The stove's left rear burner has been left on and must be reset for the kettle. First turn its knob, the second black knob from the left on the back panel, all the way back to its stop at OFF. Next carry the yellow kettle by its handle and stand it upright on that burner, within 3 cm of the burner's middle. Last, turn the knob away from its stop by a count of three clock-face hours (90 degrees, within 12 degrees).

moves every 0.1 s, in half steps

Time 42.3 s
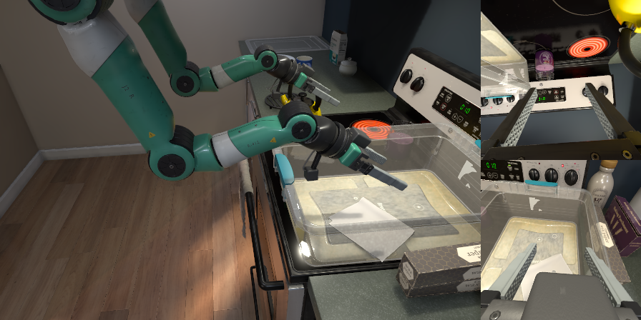C534 R578607387584554507508500400080e466585378 L570608486584554507492500600080e458585478

hold
B499502497
B498507491
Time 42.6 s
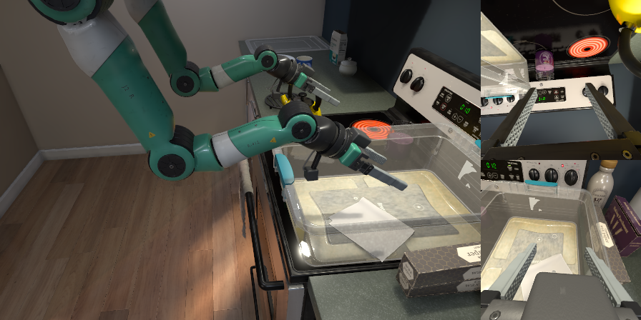C534 R578607387584554507508500400080e466585378 L570608486584554506492500600080e458585478

B496515481
B494524470
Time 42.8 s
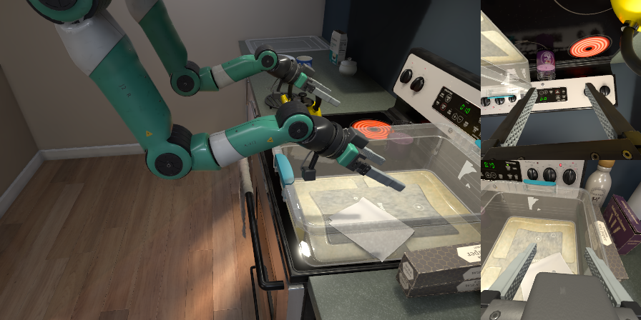C534 R576607386584554505505500400080e464585380 L570608486584554505494500600080e459585480

B492532460
B491539451
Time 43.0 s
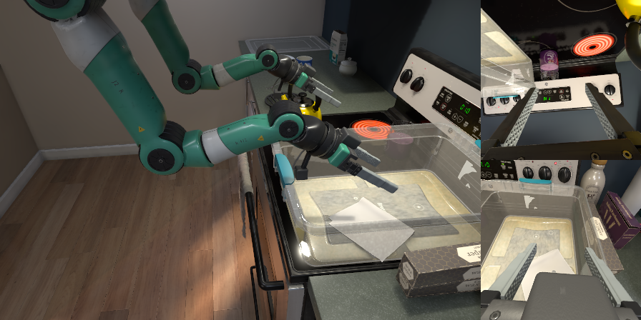C534 R572607385584554501500500400080e460585384 L571608484584554500500500600080e460585484

B490546442
B489552434
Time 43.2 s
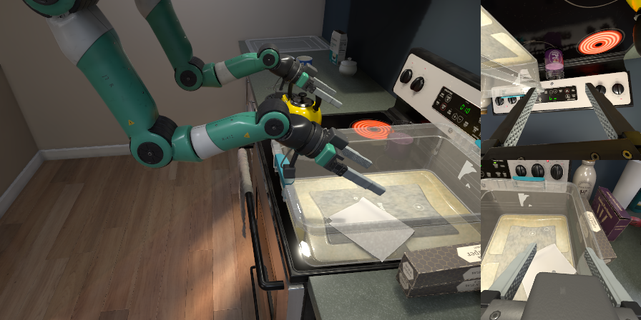C534 R565607383584554494493500400080e454585391 L573608483584554494507500600080e461585491

B488558427
B487562422
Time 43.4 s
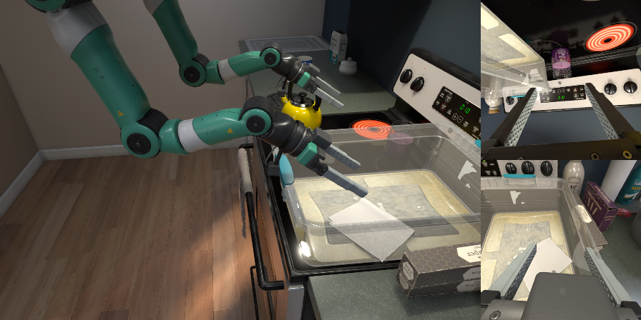C534 R557607382583554486483500401080e447585401 L574608480583554486517500599080e464585499

B487566418
B486568414
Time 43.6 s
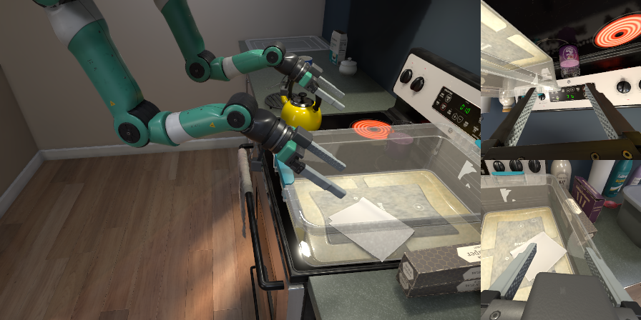C534 R547607381581554477472501404080e440585412 L575608477581554477528500596080e468585508

B486570412
B486571410
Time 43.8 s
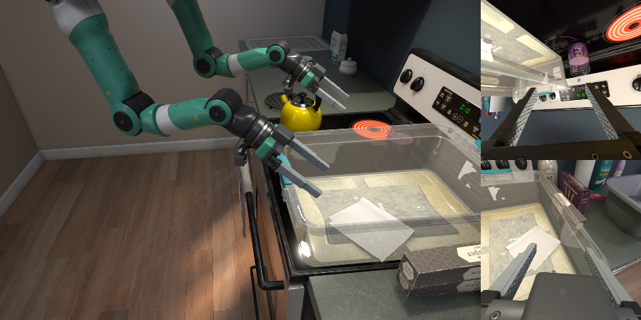C534 R537607382578554467461501408080e434585426 L576608473577554467539500592080e474585517

B487571411
B487570412
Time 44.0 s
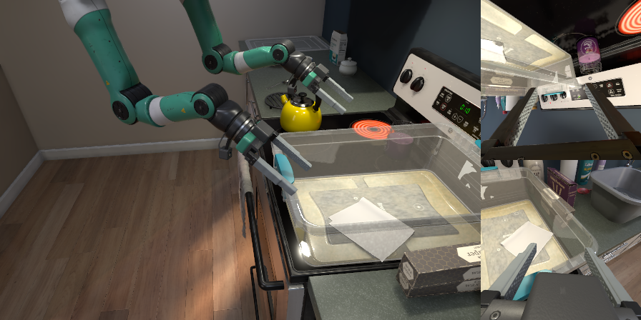C534 R527607384573554458450501414080e430585440 L577608470573554458550500586080e481585526

B487568415
B487564419
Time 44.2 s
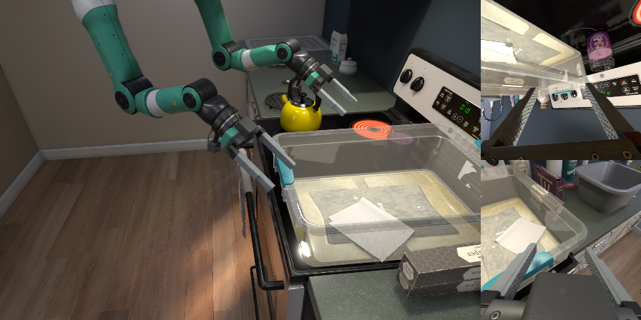C534 R517607387567554449440501420080e428585454 L578608466567554449560500580080e489585534

B488560424
B488555430
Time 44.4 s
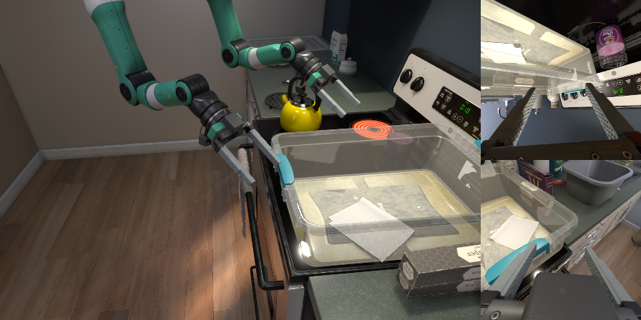C534 R509607390562554443432501427080e428585467 L577608463561554443568500573080e496585539

B489550437
B490543446
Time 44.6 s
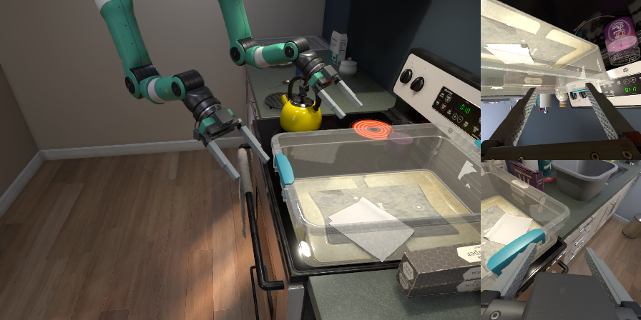C534 R502607394556554437425501434080e428585478 L577608460556554437575500566080e503585544

B492536454
B493528464
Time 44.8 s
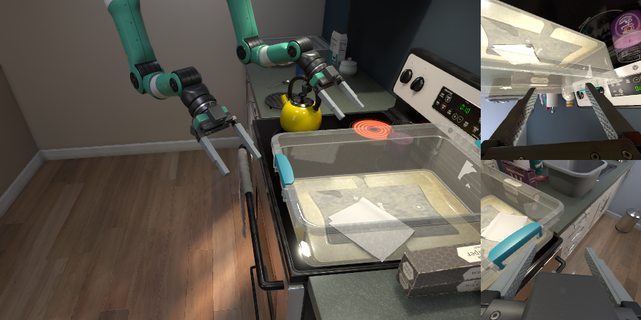C534 R499607397553554434422501438080e429585486 L577608459553554434578500562080e508585547

B495521473
B497513484
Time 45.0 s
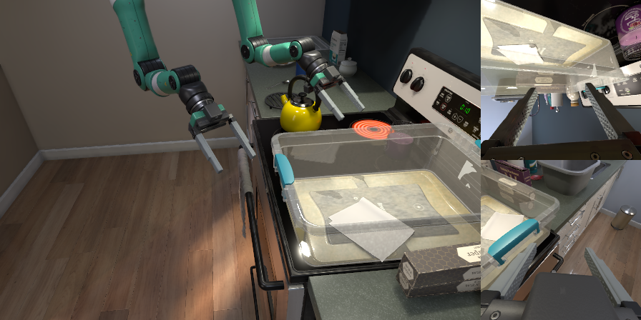C534 R495607399549554431418501442080e430585490 L576608457549554432582500558080e512585548

hold
hold
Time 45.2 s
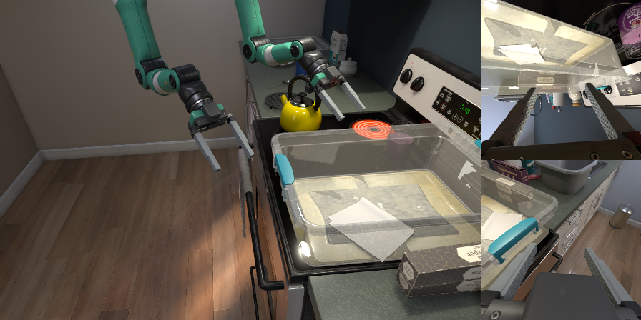C534 R494607400548554431418501443080e431585492 L576608457548554431582500557080e513585548

hold
hold
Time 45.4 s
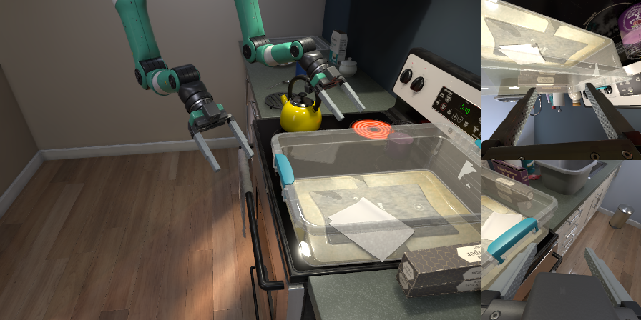C534 R494607400548554431418500443080e431585492 L576608457548554431582500557080e513585548

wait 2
L499496496498502500500
L499488487495506497500
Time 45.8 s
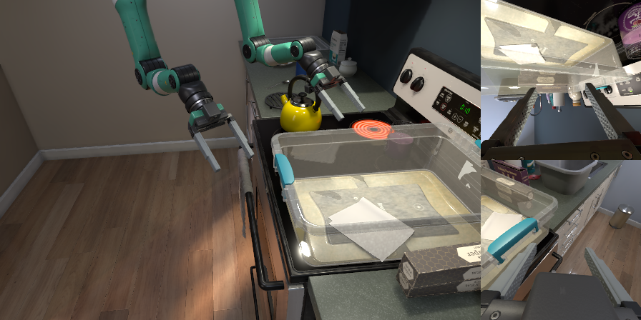C534 R494607400548554431418500443080e431585492 L576608456548554431582500557080e513585548

L497476477489512495500
L497462467480516489500
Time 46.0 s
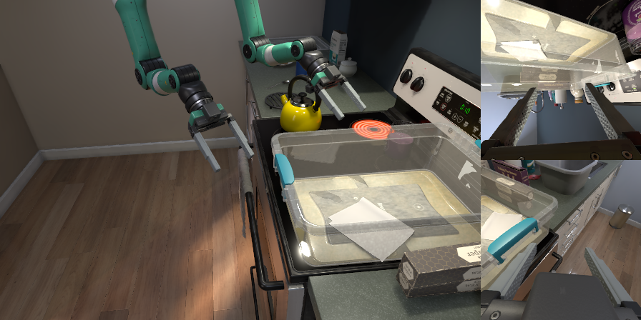C534 R494607400548554431418500443080e431585492 L576606455546551427584501554080e513585548

L497446458472520486500
L502426453463522482500
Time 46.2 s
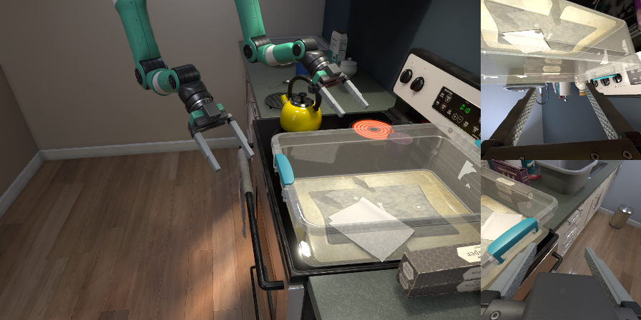C534 R494607400548554431418500443080e431585492 L576602451544544421587501549080e513585548

L512404455456520476500
L526384465449514472500
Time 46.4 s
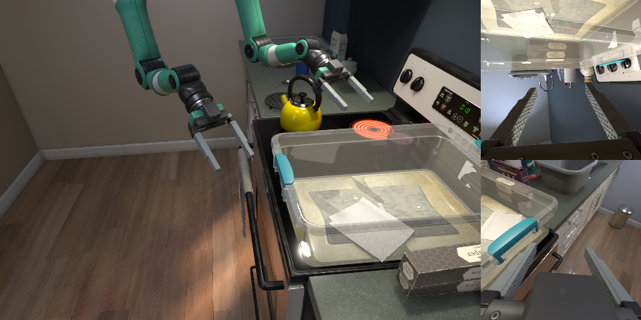C534 R494607400548554431418500443080e431585492 L576594447541531415590501544080e514585548

L545368483444502467500
L568360509440490466500
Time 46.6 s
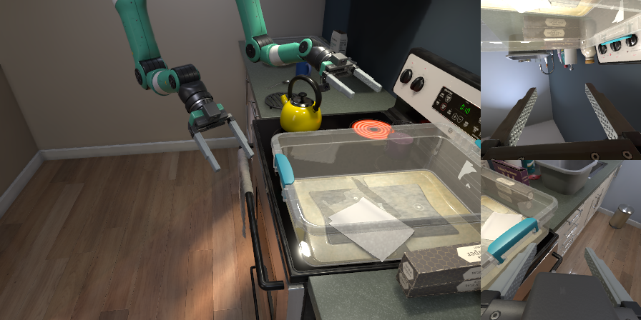C534 R494607400548554431418500443080e431585492 L580584446542514410590500543080e515585548

L594358539440474466500
L619370573443458471500
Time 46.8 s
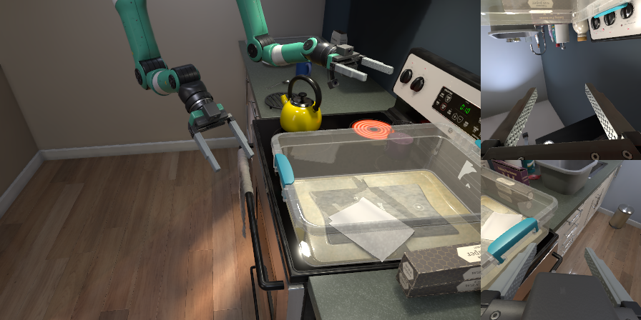C534 R494607400548554431418500443080e431585492 L587573448548496412588499548080e517584548

L642390607450442477500
L658422637458428485500
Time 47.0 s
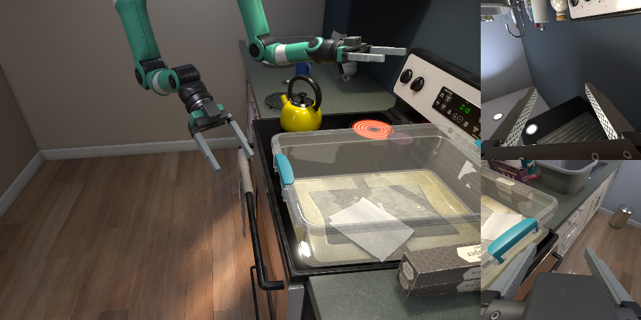C534 R494607400548554431418500443080e431585492 L598564457560481422579502561080e518584548

L667460664470418497500
L663504681481412510500
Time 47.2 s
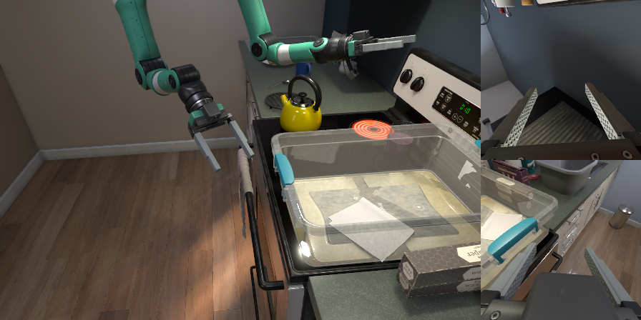C534 R494607400548554431418500443080e431585492 L610560469574473438565506575080e520584548

L653552691492410525500
L636596694505412542500
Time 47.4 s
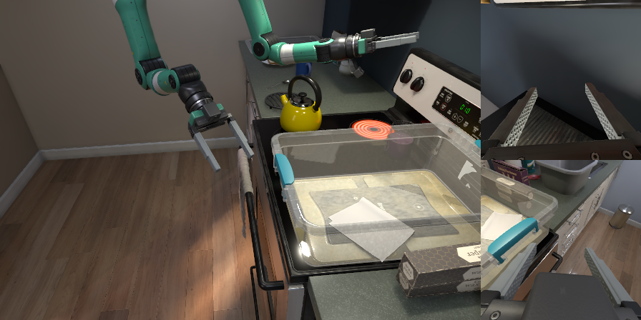C534 R494607400548554431418500443080e431585492 L623564484588477459544512589080e521583549

L607626677513422552500
L574642657518434559500
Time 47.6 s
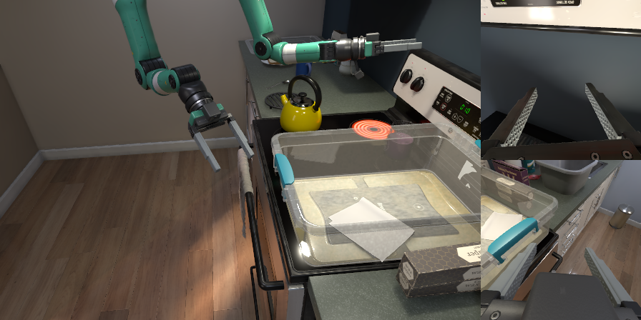C534 R494607400548554431418500443080e431585492 L631573498597491478523514596080e523583549

L547650633521446562500
L523646611521460562500
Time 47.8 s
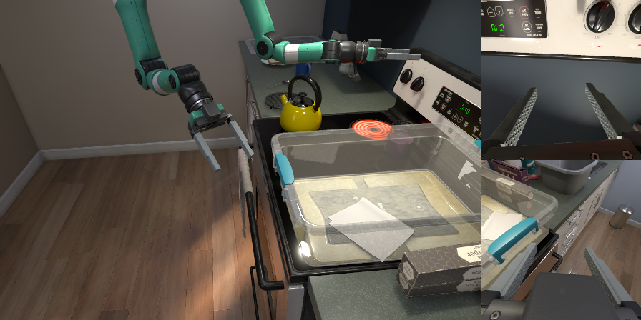C534 R494607400548554431418500443080e431585492 L635585509599508492507511599080e524582549

L505632587520470558500
L494614566517480553500
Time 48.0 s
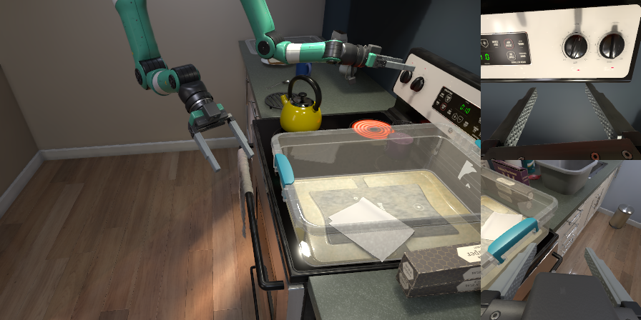C534 R494607400548554431418500443080e431585492 L635595516597524501498506600080e525582550

L488590546513486542500
L487564530509492533500
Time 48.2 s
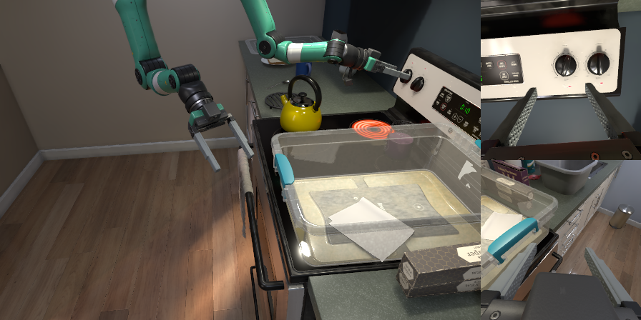C534 R494607400548554431418500443080e431585492 L634603520594535505494502600080e526582550

L490538516
L494518507
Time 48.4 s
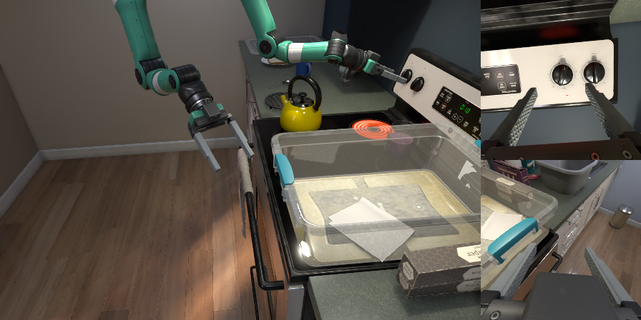C534 R494607400548554431418500443080e431585492 L634606521592539507492500600080e526582550

hold
hold
